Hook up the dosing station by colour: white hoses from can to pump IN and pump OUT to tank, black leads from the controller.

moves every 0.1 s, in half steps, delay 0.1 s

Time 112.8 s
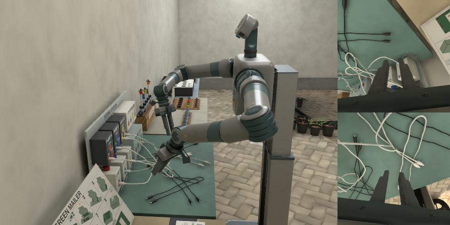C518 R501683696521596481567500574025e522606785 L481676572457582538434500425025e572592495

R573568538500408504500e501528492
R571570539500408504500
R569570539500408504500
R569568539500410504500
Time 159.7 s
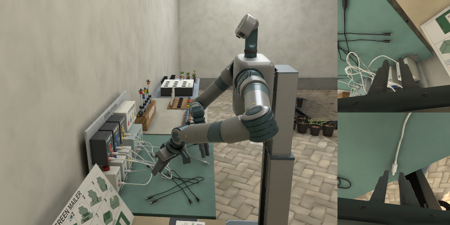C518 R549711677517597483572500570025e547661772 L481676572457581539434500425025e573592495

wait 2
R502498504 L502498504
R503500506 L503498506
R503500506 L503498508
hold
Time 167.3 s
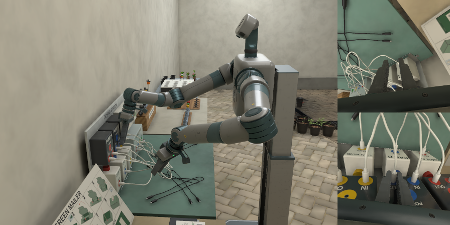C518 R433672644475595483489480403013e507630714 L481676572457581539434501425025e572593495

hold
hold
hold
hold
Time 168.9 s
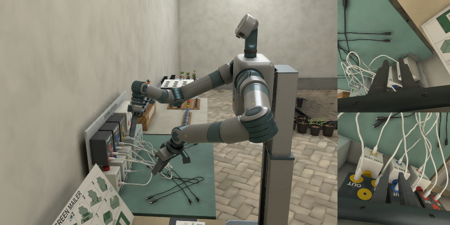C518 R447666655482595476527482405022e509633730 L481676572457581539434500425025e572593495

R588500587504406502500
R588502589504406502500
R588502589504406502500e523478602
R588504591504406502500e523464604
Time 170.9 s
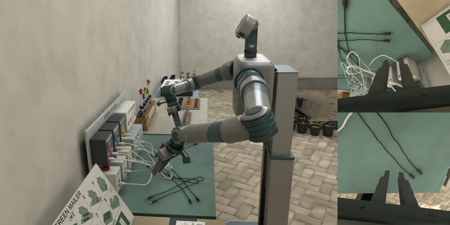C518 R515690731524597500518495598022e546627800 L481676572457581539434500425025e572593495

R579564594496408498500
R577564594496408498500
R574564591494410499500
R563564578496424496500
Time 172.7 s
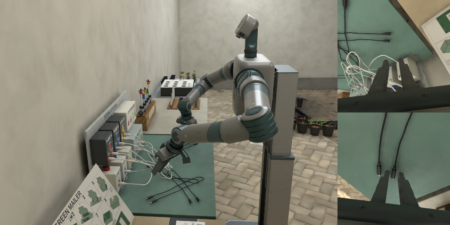C518 R535719756519597515437501578022e569628812 L481676572457581539434500425025e572593495

R500514500
R502506500
hold
R502502502500500500478
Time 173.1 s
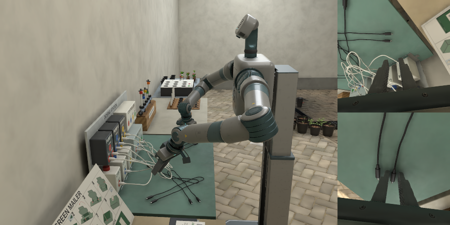C518 R535722756519597515437500577023e569629811 L481676572457581539434500425025e572593495

hold
hold
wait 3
R500468500500506500500
R494440499500516500500
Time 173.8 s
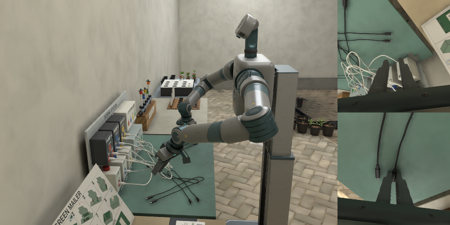C518 R535722756519597515437500578011e569629811 L481676572457581539434500425025e572593495

R479428494500542500500
R465442492500568500500
R455464489500584500500
R448482487500592500500
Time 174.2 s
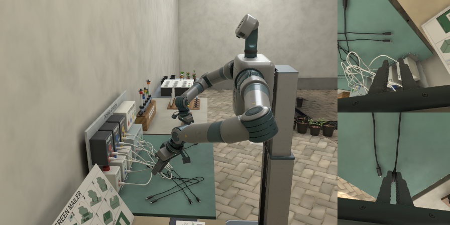C518 R531712755522597510459500591011e568626813 L481676572457581539434500425025e572593495

R446490488500594500500
R446494486500594502500
R446496486500594502500e491502495
R446496488500594502500
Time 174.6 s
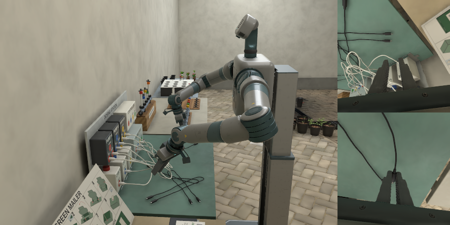C518 R522710753524597497512500599011e567627811 L481676572457581539434500425025e572593495

R442496488500594502500
R442494488500594502500
R442496488500596500500
R441494490500596500500
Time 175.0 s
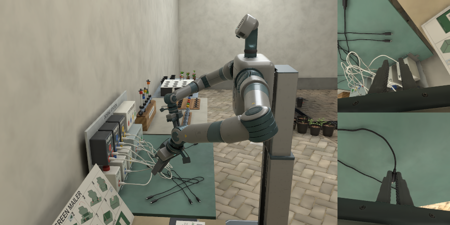C518 R512709751519597485562500578011e566627811 L481676572457581539434500425025e572593495

R441494490500596500500
R441496490500594502500
R441496490500594502500
R439496492500594502500
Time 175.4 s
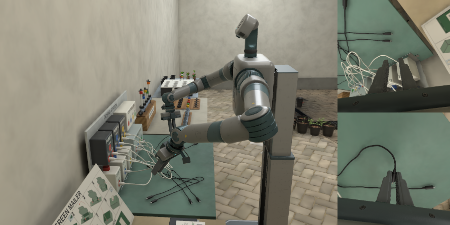C518 R502709749508597478594500534011e566629810 L481676572457581539434500425025e572593495

R439494494500596500500
R439494494500596500500
R439494494500596500500
R439494494500594502500
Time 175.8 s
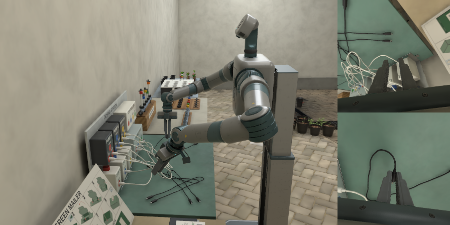C518 R491708748495597477598500479011e566632809 L481676572457581539434500425025e572593495

R441496496500594502500
R441496498500596502500e475520476
R441496498500596502500
R442494500500596502500
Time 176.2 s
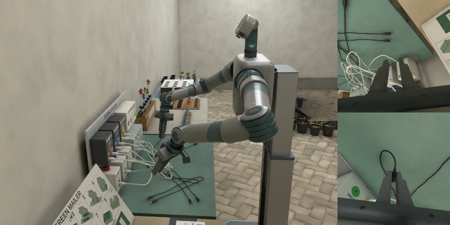C518 R481708747484597483572500431011e563635806 L481676572457581539434500425025e572593495

R442494500500594500500
R442494500500594500500
R440498500500594500500
R436502501500588502500
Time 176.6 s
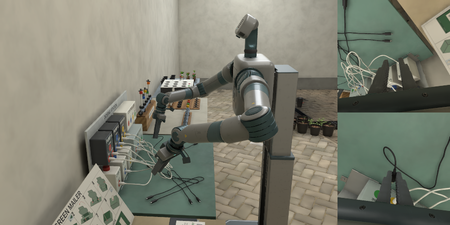C518 R471707747477597494526500403011e558640800 L481676572457581539434500425025e572593495

R436512503500566502500
R440518504500540502500
R458516506
R478508504
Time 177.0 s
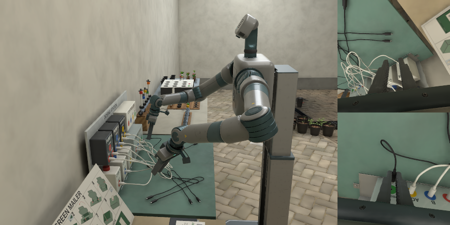C518 R460709747476597502490500400011e550645791 L481676572457581539434500425025e572593495

hold
hold
hold
hold
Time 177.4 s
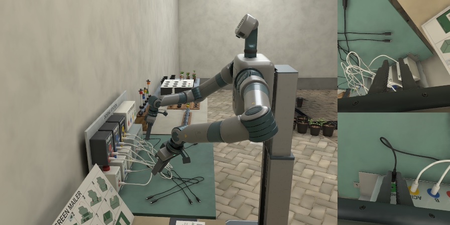C518 R458710748476597503489500401011e548645789 L481676572457581539434500425025e572592495

R494498501
R488496499
R484494500
R484496502
R486498503500502500500
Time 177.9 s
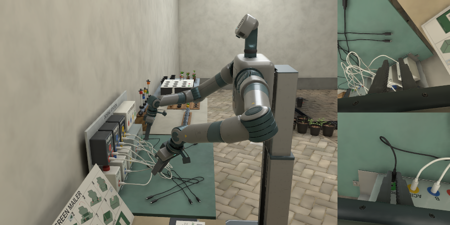C518 R456710747476597503489500401011e547645788 L481676572457581539434500425025e572592495

R486498503
R480498502500500504500
R472498505501500506500
R466498506
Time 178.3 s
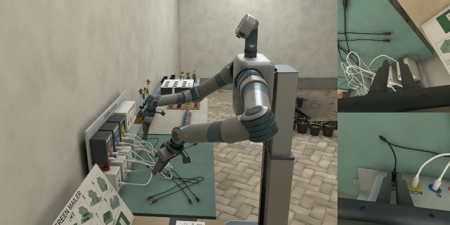C518 R454710748476597503488500401011e545645787 L481676572457581539434500425025e572592495

R462498506501500508500
R468498505
R472498505501500508500
R484498504500500504500
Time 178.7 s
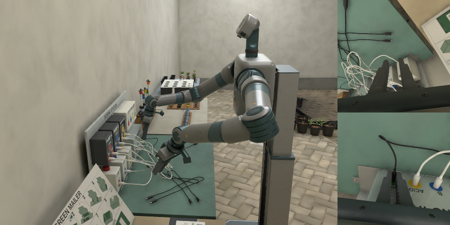C518 R453710748476597503488500401011e543645785 L482676572457581539434500425025e572593495

R498498502500500502500
R502500502
R504500502
R504500500
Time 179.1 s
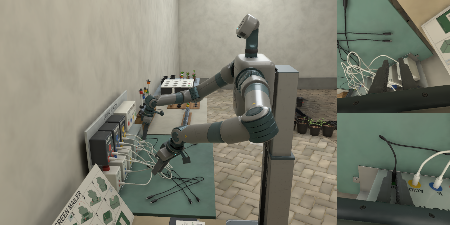C518 R453710748477597503488501401011e543645786 L481676572457581539434500425025e572593495

hold
hold
hold
R502498500500500498511
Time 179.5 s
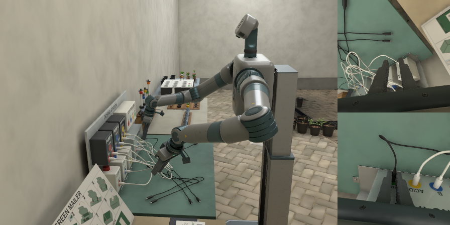C518 R453710748476597503488501401011e544645786 L481676572457581539434500425025e572593495

hold
hold
hold
R506494501498498500500
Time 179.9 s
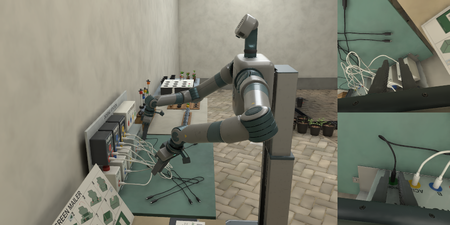C518 R453710748477597503488501401022e544645786 L481676572457581539434500425025e572592495

R522476500498490500500
R540458498500478500500
R558456496500454500500e534470553
R568470495500432500500
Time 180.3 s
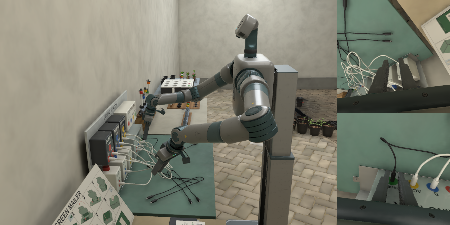C518 R455707747476597502493500400022e546644788 L481676572457581539434500425025e572592495

R572486494500416500500
R572496494498410500500
R572502494498408498500
R570502497498408498500
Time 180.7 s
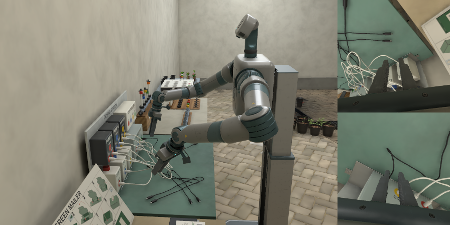C518 R467703746477597492536501407022e553639798 L481676572457581539434500425025e572593495

R570502495500408498500
R570502497500408500500
R570502497498406500500
R572502498498406500500
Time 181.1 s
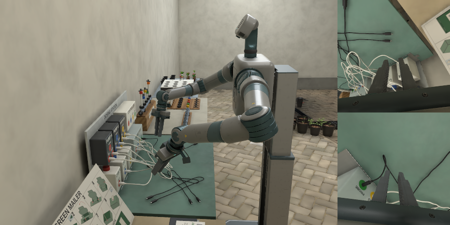C518 R478704745485597482578500438022e559634804 L481676572457581539434500425025e572593495

R572504498498408498500
R572504500500408500500
R572502498500408500500
R572502500500408500500
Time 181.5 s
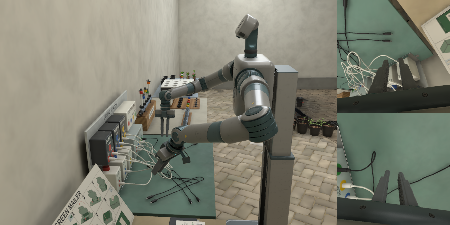C518 R490705745497597476599500487022e563631808 L481676572457581539434500425025e572593495

R573502502500408498500
R573504502500408498500
R573504502500406498500
R571504504500406500500
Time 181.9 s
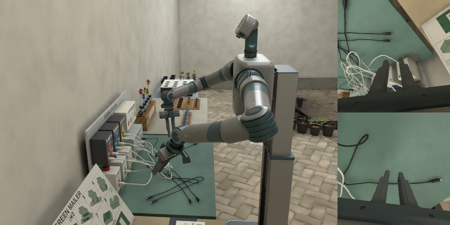C518 R502705745509597478592500539022e564629809 L481676572457581539434500425025e572593495

R571502504500408500500e496486504
R569502507500408500500
R569502507500408498500
R569502507500408498500
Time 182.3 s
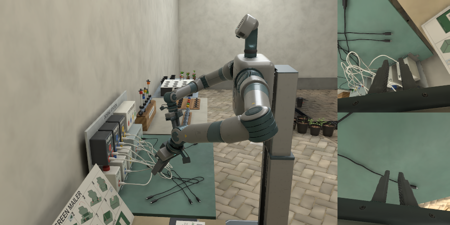C518 R513706746519597486559500581022e564627810 L481676572457581539434500425025e572593495

R567502507500408498500
R567502507500408498500
R567504507500408498500
R565504507500408498500
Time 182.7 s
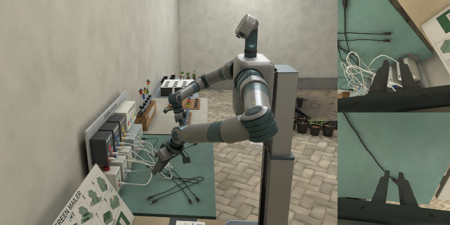C518 R524707747524597499509499600022e564627810 L481676572457581539434500425025e572593495

R565504507500408498500
R561504506498410500500
R553514506498422500500
R543522503500440500500
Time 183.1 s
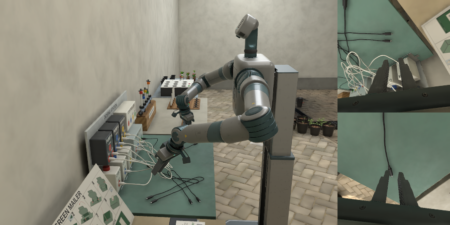C518 R535708748522597511457499590022e565627811 L481676572457581539434500425025e572593495

R528520503500462498500
hold
hold
hold
